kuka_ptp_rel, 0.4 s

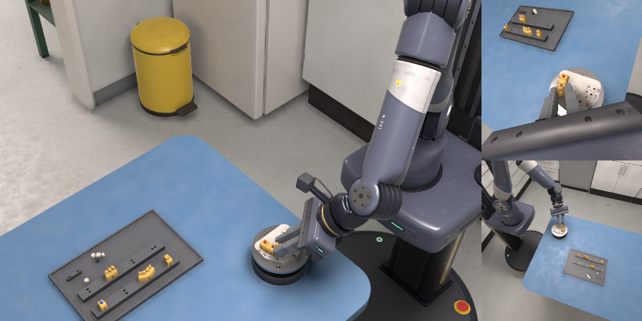R joints -25 27 113 -60 47 -59, 456 25 83, 41 -51 -75, -78 -63 0, 15. Torso joints 513. Base. Camera 985 540 1061, -45 -54 -72, -77 64 0

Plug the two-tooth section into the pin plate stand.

PTP_REL {A1 0.00, A2 1.17, A3 0.25, A4 -1.15, A5 -0.69, A6 1.70}
GRIP(9.9)
